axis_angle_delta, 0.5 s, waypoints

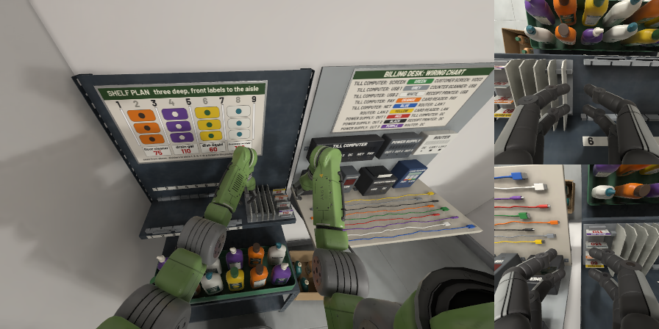R 556 -317 1111, 23 -6 -97, 1 100 -6, 48, tips 18 -37 147, 18 27 147, -18 27 147, -18 -27 147. L 601 -51 1050, 1 1 -100, 0 100 1, 20, tips 18 18 146, 18 -18 146, -18 -18 146, -18 18 146. Base. Camera 119 -11 1684, 75 -8 -65, -11 -99 0

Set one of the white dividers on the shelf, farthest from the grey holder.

right position: -0.1 0.0 0.0; rotation: 0.48 0.76 0.43 0.1; gripper: 1.7; thumb: 0.0 1.6 -0.2; index: 0.0 -1.8 -0.4; middle: 0.0 -1.8 -0.4; ring: 0.0 1.8 -0.4
left position: 0.4 -2.7 -3.2; rotation: -0.94 -0.35 -0.04 0.8; gripper: 2.0; thumb: 0.0 0.1 0.0; index: 0.0 0.0 0.0; middle: 0.0 0.0 0.0; ring: 0.0 0.0 0.0
base: 0.0 0.0 0.0
